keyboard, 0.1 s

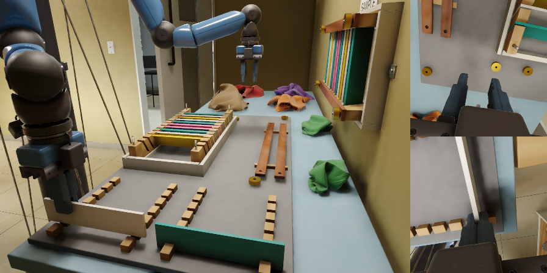R -253 261 415, 1 100 0, -28 0 -96, 5. L 166 134 1063, 0 100 0, -96 0 28, 32. Base. Camera 328, -1 32 95, 100 3 0

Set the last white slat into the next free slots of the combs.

R> d1 r19 w3 x5
